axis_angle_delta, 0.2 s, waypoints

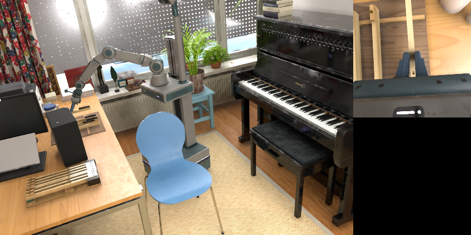R 721 -334 92, 50 -14 -85, -28 -96 0, 10. Base. Camera 1335 2059 1039, -51 -74 -44, -79 61 -12

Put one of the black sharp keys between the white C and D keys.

position: -0.2 0.2 0.5; gripper: 0.0
base: 0.0 0.0 0.0
